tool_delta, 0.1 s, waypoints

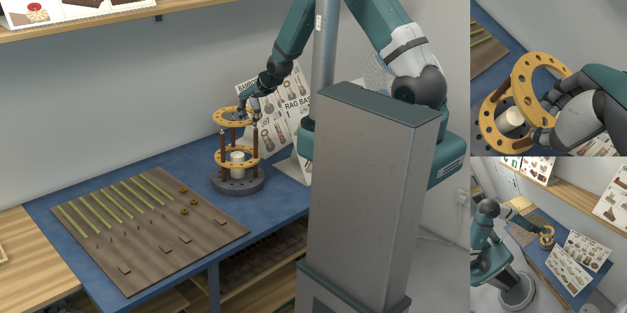R 36 648 1414, 0 100 0, -64 0 77, 23, tips 15 27 124, 24 65 126, 6 66 125. Base. Camera 1764, -1 48 88, 100 2 0

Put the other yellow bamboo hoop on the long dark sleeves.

R499500505500500499485t502518495i498491498m500491497 B501500500
